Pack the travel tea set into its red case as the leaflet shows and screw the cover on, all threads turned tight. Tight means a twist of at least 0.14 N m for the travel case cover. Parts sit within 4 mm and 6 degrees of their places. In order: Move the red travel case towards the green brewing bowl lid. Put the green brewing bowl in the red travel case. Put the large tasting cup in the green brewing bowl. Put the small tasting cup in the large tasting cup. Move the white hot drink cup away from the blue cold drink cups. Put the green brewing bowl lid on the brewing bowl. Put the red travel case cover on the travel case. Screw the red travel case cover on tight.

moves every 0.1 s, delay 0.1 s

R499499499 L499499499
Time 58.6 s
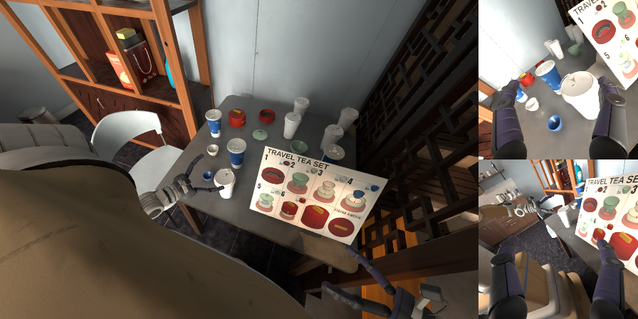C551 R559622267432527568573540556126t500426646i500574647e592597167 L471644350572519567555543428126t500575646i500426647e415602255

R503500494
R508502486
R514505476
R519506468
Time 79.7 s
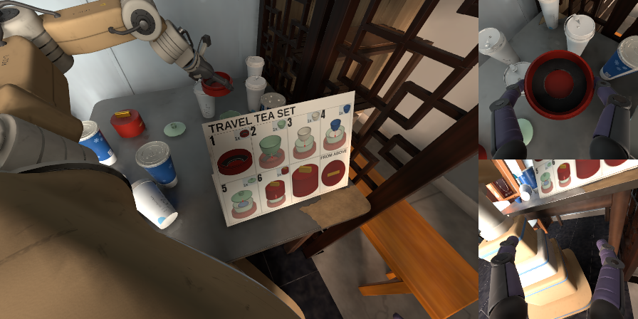C552 R576629233432528568573540556126t500426646i500574647e595581145 L482585401535573558584503446104t500562647i500441647e408531339

L524516467496506500500
L520514472496506500500
L515510478497504500500e510498505
L508505487e507495503
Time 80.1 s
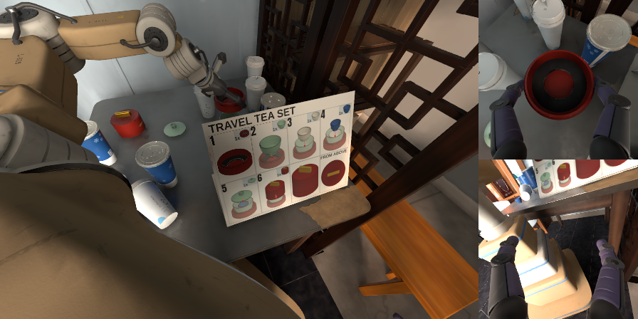C552 R576629233432528568573540556126t500426646i500574647e595581145 L492592388539576551579500439104t500562647i500441647e412531342

L502500496500501500500e504498502
L500498499
hold
hold
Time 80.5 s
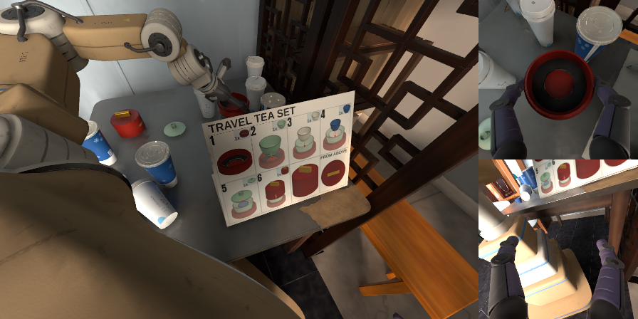C552 R576629233432527568573540556126t500426646i500574647e595581145 L493593386540577550578500438104t500562647i500441647e413531342

hold
hold
L498499499
hold
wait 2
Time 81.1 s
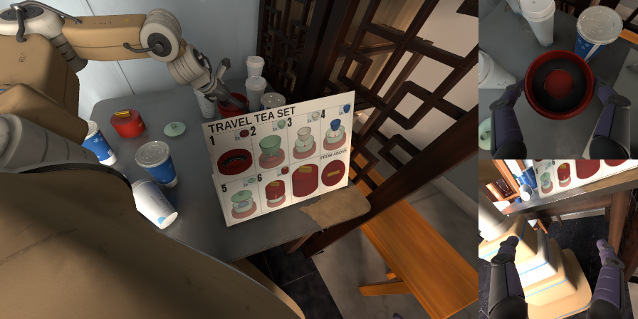C552 R576629233432527568573540556126t500426646i500574647e595581145 L493593386540577550578500438104t500562647i500441647e412531342

B499501503
B498502514
B496503530
B493504546
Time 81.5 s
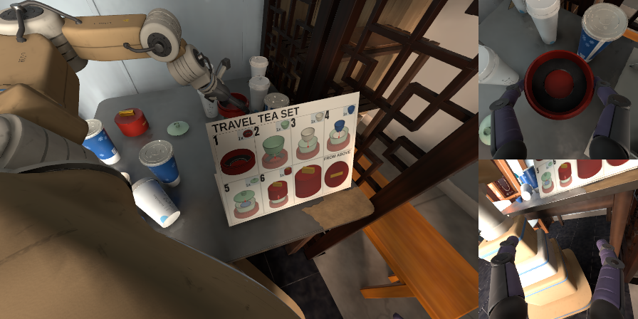C552 R576629233432527568573540556126t500426646i500574647e595581145 L493593386540577550578500438104t500562647i500441647e412531342

B491505558
B490505566
B489506571
B489506571
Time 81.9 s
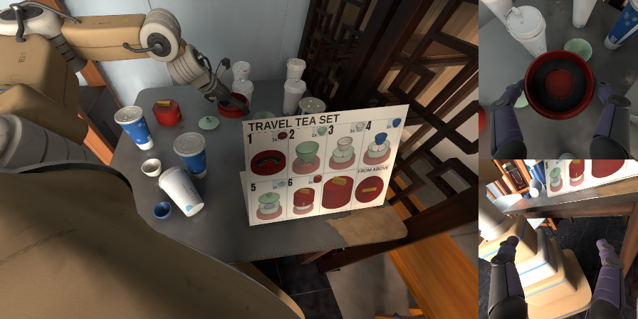C552 R576629233432527568573540556126t500426646i500574647e595581145 L493593386540577550578500438104t500562647i500441647e412531341

Lt500475501i500539498 B490505566
B491505558
B493504547
B495503533
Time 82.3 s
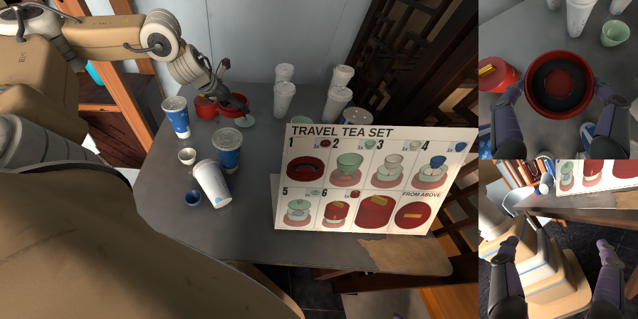C552 R576629233432528568573540556126t500426646i500574647e596581146 L493593386540577550578500438104t500562647i500441647e412531342

B497502515
hold
L500498499
hold
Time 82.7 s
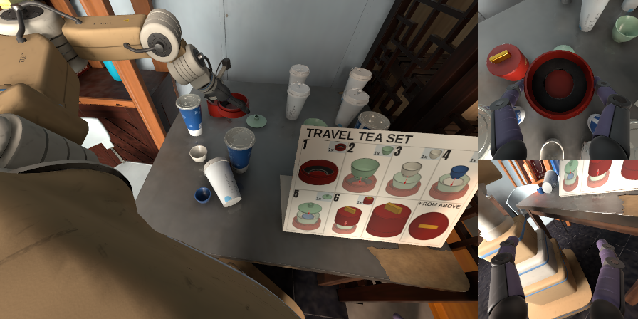C552 R576629233432528568573540556126t500426646i500574647e596581146 L493593386540577550578500438104t500562647i500441647e412531342

hold
hold
L499508499
L498519499
L497530500
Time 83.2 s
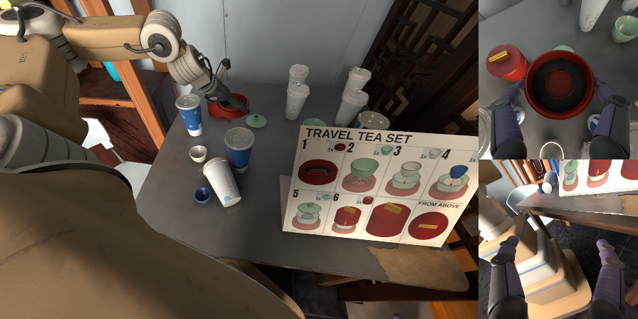C552 R576629233432527568573540556126t500426646i500574647e595581146 L493596386540577550578500438104t500562647i500441647e412533342

L497535500
L498536500
L498534499
L498529499
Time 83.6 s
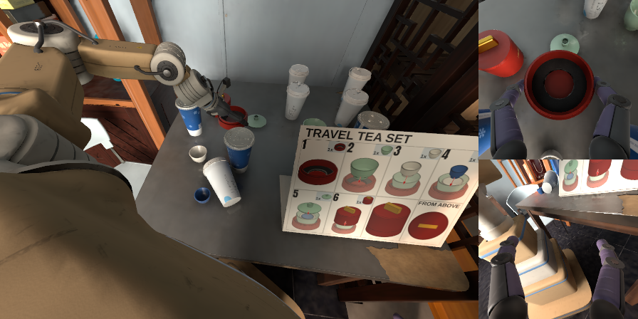C552 R576629233432528568573540556126t500426646i500574647e595581145 L492611387540577550578500438104t500562647i500441647e413539342

L498522499
L498511499
L499503499
hold
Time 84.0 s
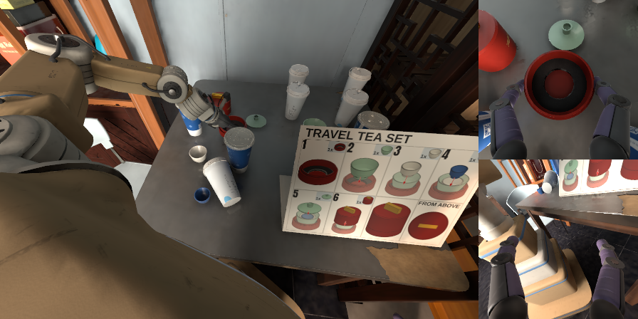C552 R576629233432528568573540556126t500426646i500574647e595581145 L492619387540577550578500438104t500562647i500441647e413541342

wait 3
L499498499
hold
hold
L499507499
L499515499
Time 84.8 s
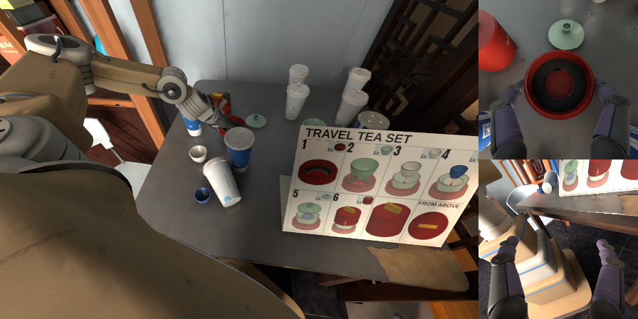C552 R576629233432527568573540556126t500426646i500574647e595581145 L492619387540577550578500438104t500562647i500441647e413542342

L499516499
L499512499
L500509499
L499508499
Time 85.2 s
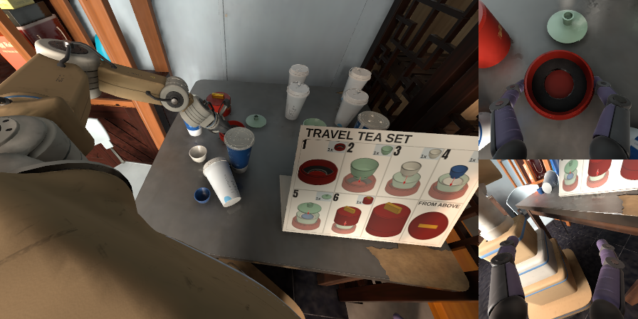C552 R576629233432527568573540556126t500426646i500574647e595581145 L491626387540577550578500438104t500562647i500441647e415545343

hold
L499500499
hold
hold
Lt500488501i500520501
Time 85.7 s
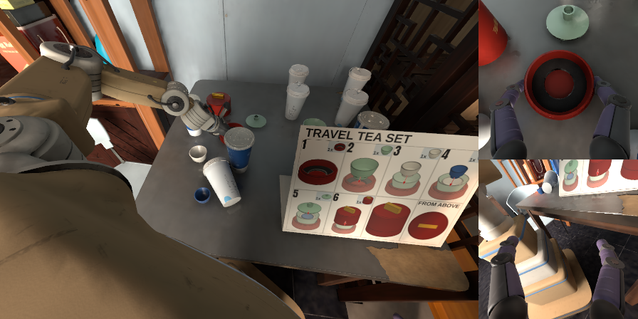C552 R576629233432527568573540556126t500426646i500574647e595581146 L491628387540577550578500438107t500564646i500440647e415545343

Lt500501500i500501500
Lt500502500i500498500
Lt500503500i500496500
Lt500509500i500489500
hold
Lt500504500
hold
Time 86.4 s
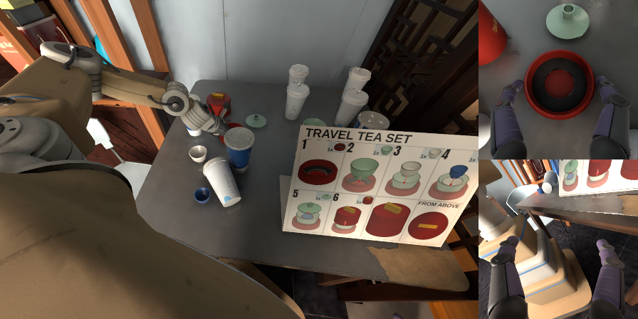C552 R576629233432527568573540556126t500426646i500574647e595581145 L491628387540577550578500438126t500573646i500429646e415545343

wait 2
L500495500
L500487499
L500479499e498489500
L499473500
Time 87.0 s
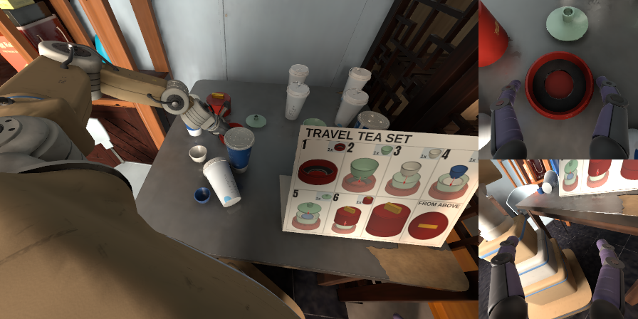C552 R576629233432527568573540556126t500426646i500574647e595581145 L492625387540577550578500438126t500572646i500428646e414543343

L499471500
L499474499
L500481499
L500490499
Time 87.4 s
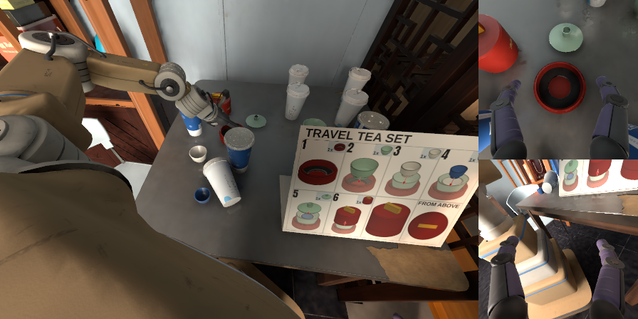C552 R576629233432527568573540556126t500426646i500574647e595581146 L491614387540576550578500438126t500572646i500428646e412539342

L500496500
hold
hold
L512496499t500496501i500505502
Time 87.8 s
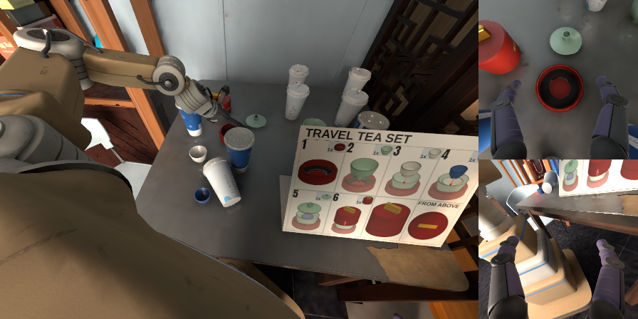C552 R576629233432527568573540556126t500426646i500574647e595581146 L491613387540577550578500438126t500572646i500428646e412539342

L525493499499501500500t500485504i500523505
L538490499t500495501i500506502
L545489499499502501500t500486502i500523503
L549488499499502501500t500505497i500492496
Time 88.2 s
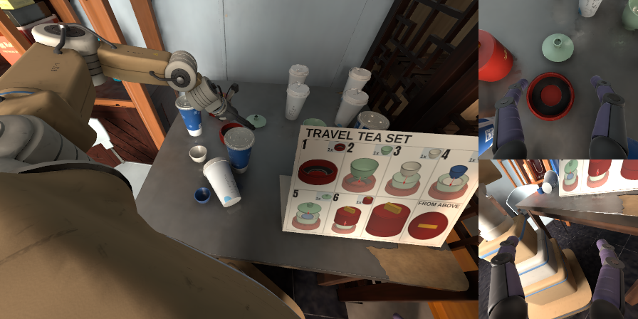C552 R576629233432528568573540556126t500426646i500574647e595581146 L504610387541577549577500437105t500563649i500441650e426537347

L551487499499502501500t500496500i500509500e553490507
L552487498500503500500t500508497i500487496e552490506
L553488498500503500500
L552489498500503500500
